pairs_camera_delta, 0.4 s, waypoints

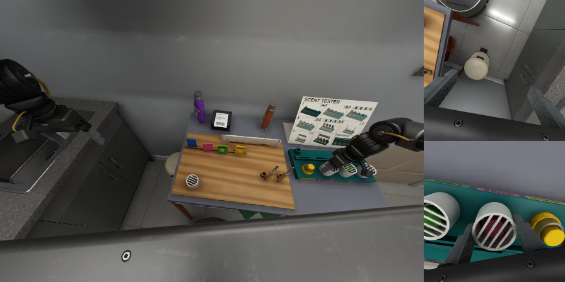R 578 131 691, 0 58 82, -94 28 -20, 57. L -421 1 456, 0 58 82, -100 2 -2, 110. Base. Camera 711, 0 -57 -82

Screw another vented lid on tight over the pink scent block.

R: position x=+0 y=+0 z=+2 rotation rx=+0.0 ry=+33.1 rz=+47.1 grip=-10 | L: position x=+0 y=-1 z=+1 | base forward=+0 left=+0 turn_left=+0.0
